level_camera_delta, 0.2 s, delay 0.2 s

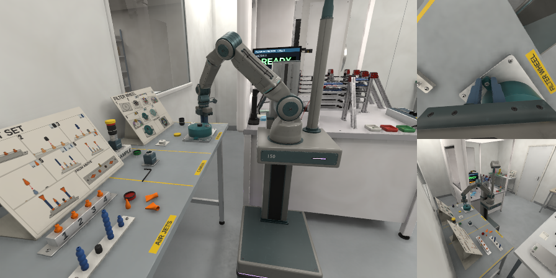R -42 385 1256, -1 100 -1, 66 0 -75, 19. Base. Camera 420, -2 35 93, 100 5 0

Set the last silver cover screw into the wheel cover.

R497486504500501500505 B500500500
